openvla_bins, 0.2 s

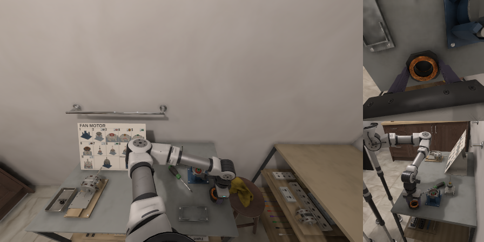R 186 382 635, 0 81 58, 2 -58 81, 69. Base. Camera 709, 0 -81 -58

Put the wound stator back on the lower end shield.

128 128 128 128 128 128 67 128 128 128
